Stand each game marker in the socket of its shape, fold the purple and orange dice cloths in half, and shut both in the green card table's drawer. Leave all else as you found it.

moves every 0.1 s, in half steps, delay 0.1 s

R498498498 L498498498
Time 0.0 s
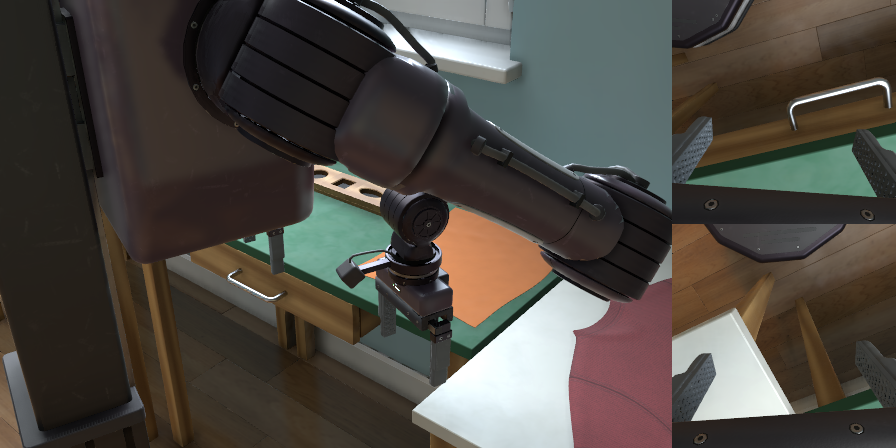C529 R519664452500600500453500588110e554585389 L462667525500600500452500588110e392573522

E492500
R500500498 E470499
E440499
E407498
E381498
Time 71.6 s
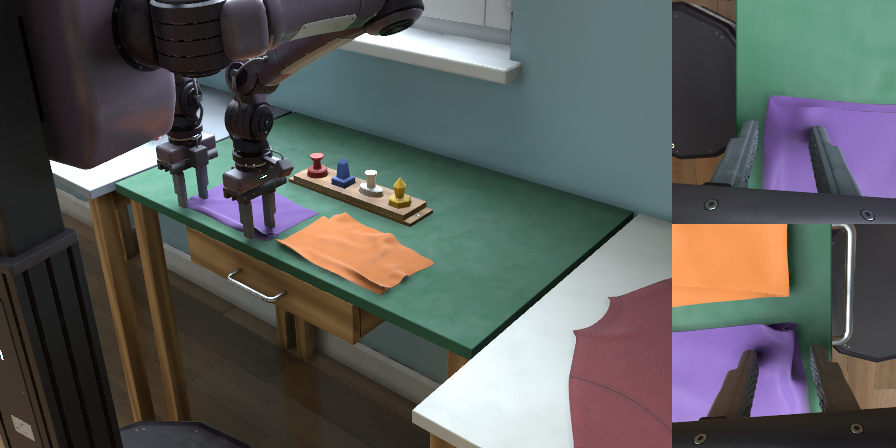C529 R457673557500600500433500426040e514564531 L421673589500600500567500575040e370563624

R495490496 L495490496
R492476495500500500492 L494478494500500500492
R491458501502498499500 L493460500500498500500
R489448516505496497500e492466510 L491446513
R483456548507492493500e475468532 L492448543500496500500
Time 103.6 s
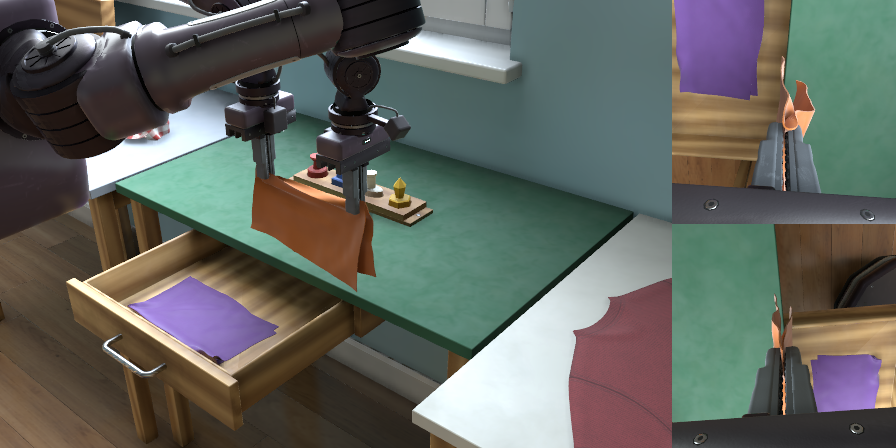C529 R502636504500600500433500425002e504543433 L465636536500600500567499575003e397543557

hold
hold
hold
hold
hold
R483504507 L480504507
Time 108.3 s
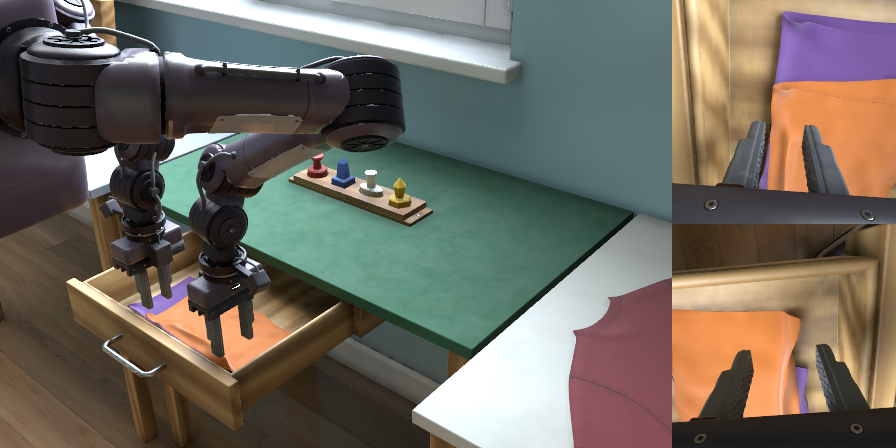C529 R453680488500600500433500425059e503572450 L415681520500600500566500575015e378573571

R517422483e516446464 L480448462497500503500
R535434467e518454436 L471474440495500507500
R551446455500500500500e517462408 L465492421494500508500e537516481
R557456447e509470393 L460502410491500508500e538526477
R547468456e503478412 L457504410491500508500e540532470
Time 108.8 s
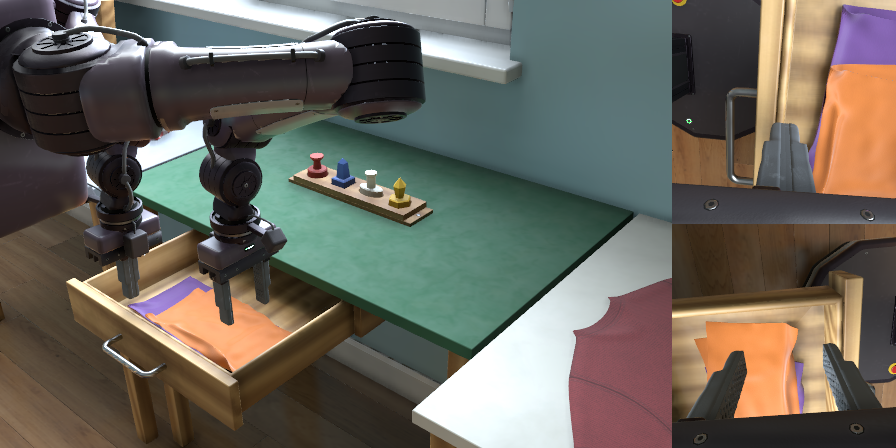C529 R463663479500600500433500425059e507560430 L407674503495600495566507575000e385574568

R529480472 L460504415493500507500
R511490488 L468504437494500505500
L477502459496500504500
R499498501 L487500479
hold
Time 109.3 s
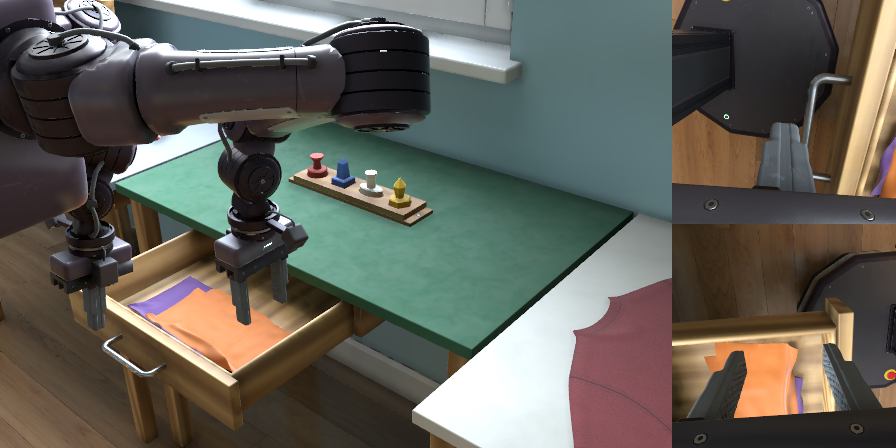C529 R467660475500600500434500425059e507559422 L400675488491599490566514574000e392581562

hold
hold
L497516500
L499534501
L500554503
L501568504
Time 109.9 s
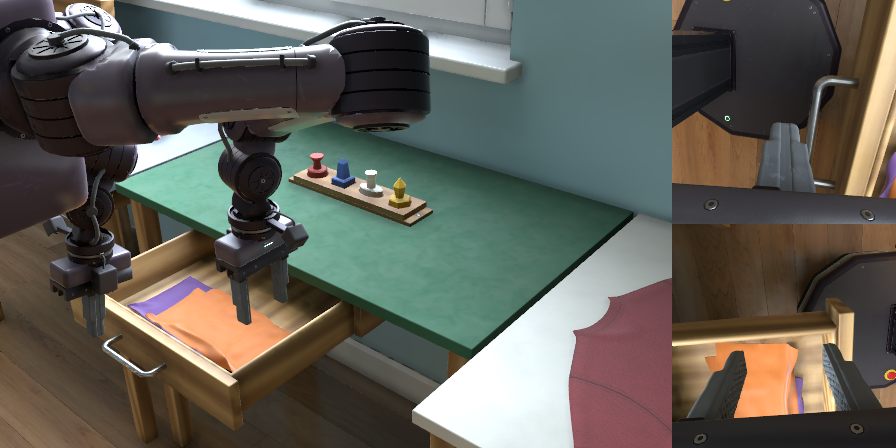C529 R467660475500600500433500425059e507559422 L400681488490599490566514574000e391585561

L509562510500500497500e495524494
L519546521503500495500
L533528537509500492500
L547518557513500488500
L561512572516500485500
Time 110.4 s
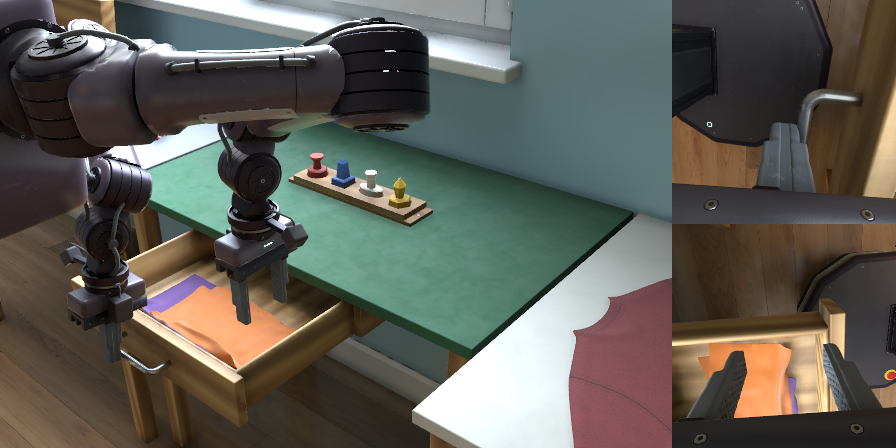C529 R467660475500600500433500425059e507559422 L406694494494600495566508574000e391588560

L567508582519500483500e504474507
L570504582521500481500e505474506
L567502579521500481500e504480504
L566502578520500480500e507478502
L566502578518500481500e494494505
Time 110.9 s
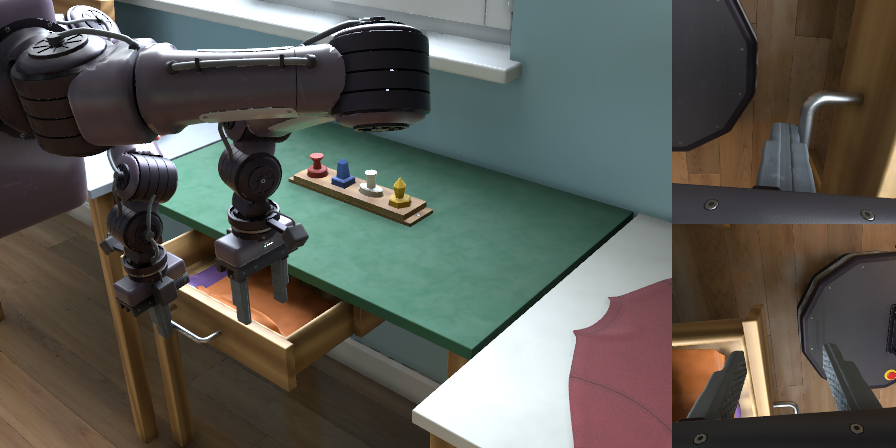C529 R467660475500600500433500425059e507559422 L424696515510599512566484574000e392582561

L565500576518500484500e484508509
L559500570516500485500
L550500560512500489500
L540498548
L532498539
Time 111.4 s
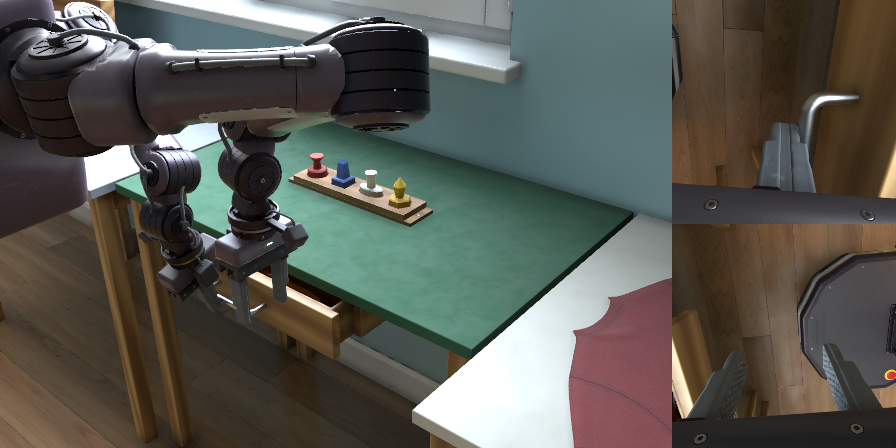C529 R467660475500600500433500425059e507559422 L441696533522594525563466570000e390582563

L526498533
L520496525
L514496519e507492496
L509496513
L506496510
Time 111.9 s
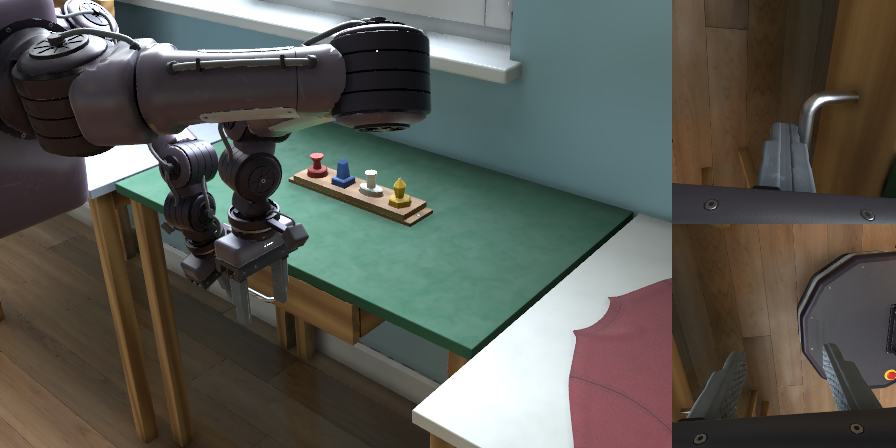C529 R467660475500600500433500425059e507558422 L447696540522594525563467570000e391581563

hold
R499500501
hold
hold
L499492501
L491486492
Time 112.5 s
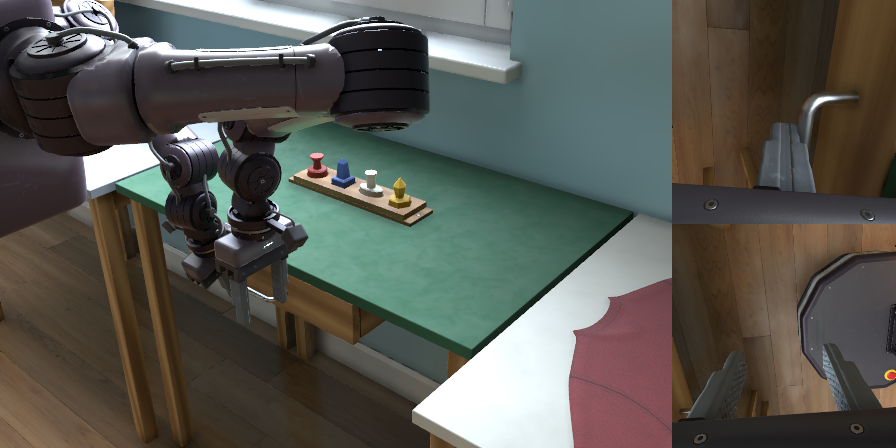C529 R467660475500600500433500425059e507558422 L447696540522594525563467570000e391581563

L475474474
L462468457501500499540
L456460451501500499540e500490503
L456450451500500500540e503482503
L460444455499500501540e501480504
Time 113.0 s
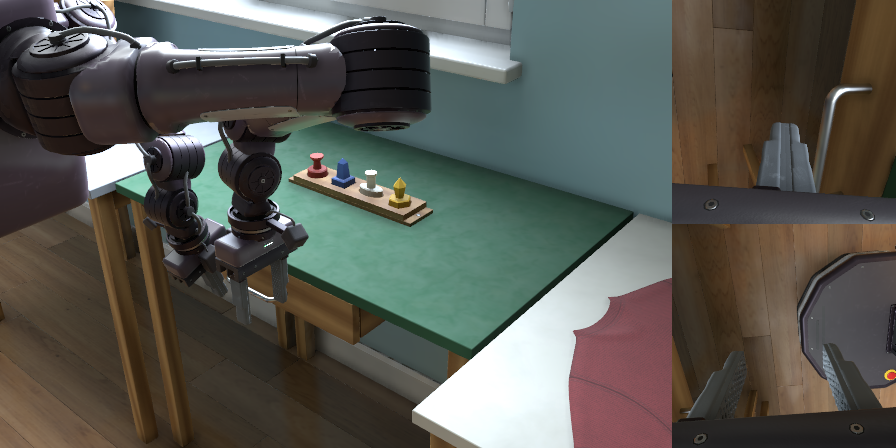C529 R467660475500600500433500425059e507559422 L439688531523594526562465570008e390577565

L463444461500500500540e504480502
L469456468500500500531e504488499
L480470478
L488486489
L495496497
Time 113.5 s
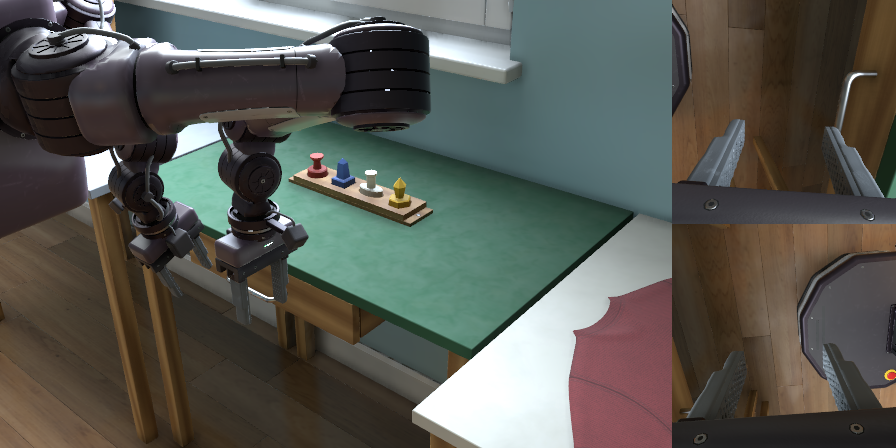C529 R467660475500600500433500425059e507559422 L431676522523594525562465570060e390574565

hold
hold
hold
hold
hold
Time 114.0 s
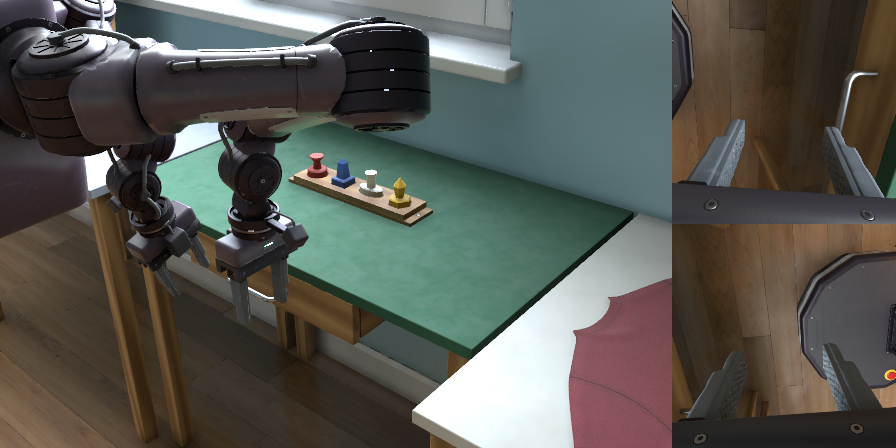C529 R467660475500600500433500425059e507559422 L431676522523594526563466570060e390574565

hold
hold
hold
hold
hold
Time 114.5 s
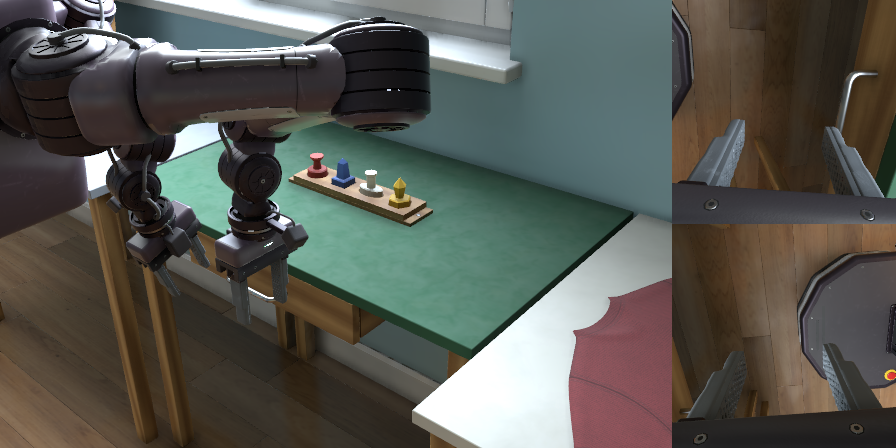C529 R467660475500600500433500425059e507559422 L431676522523594526563466570060e390574565

done
